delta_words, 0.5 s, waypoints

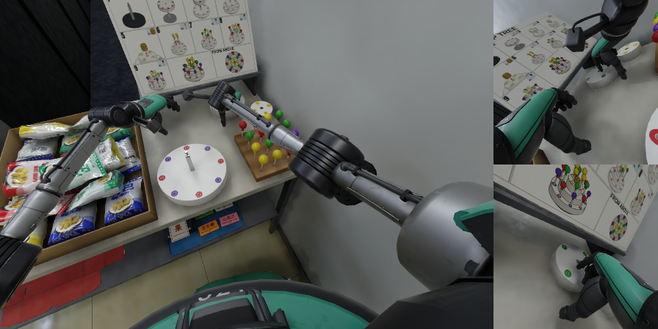R -71 512 597, -2 98 18, 7 -18 98, 59, tips 15 -3 124, 15 97 126, 6 44 75, -10 40 66, -22 39 59. L -250 478 515, 11 94 33, -33 35 -88, 76, tips 15 -1 125, 21 -92 125, 4 -93 125, -12 -93 121, -27 -94 107. Base. Camera 524, 1 82 57, 100 -2 0

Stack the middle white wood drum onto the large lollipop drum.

R right 1 down 6 near 21 tipaway 0 close 1t500500500i500499500m500499499r500500500l500500500 L away 1 open 1t500501500m500501500r500499500l500500500 B500500500
